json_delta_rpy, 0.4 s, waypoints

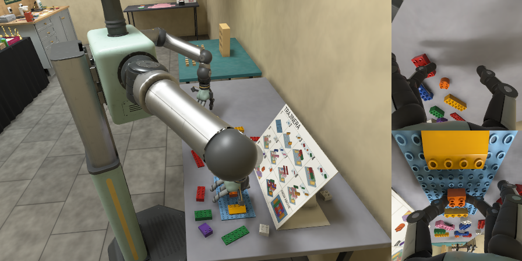R 319 -304 780, 9 35 -93, -96 26 0, 24, tips 0 -22 143, 23 79 144, 0 20 145, -23 79 144. L 475 260 820, 0 1 -100, 92 40 1, 76, tips 0 48 145, 23 -102 129, 0 -46 146, -23 -101 131. Base. Camera -56 -893 1558, 31 77 -57, 91 -41 -6

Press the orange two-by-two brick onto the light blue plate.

{"right": {"position": {"x": -4.1, "y": -2.1, "z": -12.8}, "rotation": {"roll": -0.3, "pitch": 0.6, "yaw": -0.1}, "grip": 0.08, "thumb": {"thumb_x": 0.0, "thumb_y": 24.2, "thumb_z": -10.0}, "index": {"index_x": 0.0, "index_y": -0.4, "index_z": 0.2}, "middle": {"middle_x": 0.0, "middle_y": -36.8, "middle_z": -19.1}, "ring": {"ring_x": 0.0, "ring_y": -0.4, "ring_z": 0.2}}, "left": {"position": {"x": 0.6, "y": -0.5, "z": -0.1}, "rotation": {"roll": 0.1, "pitch": 0.1, "yaw": 0.0}, "thumb": {"thumb_x": 0.0, "thumb_y": 0.2, "thumb_z": 0.0}, "index": {"index_x": 0.0, "index_y": 0.5, "index_z": 0.6}, "middle": {"middle_x": 0.0, "middle_y": -0.4, "middle_z": 0.0}, "ring": {"ring_x": 0.0, "ring_y": -3.1, "ring_z": -3.0}}}
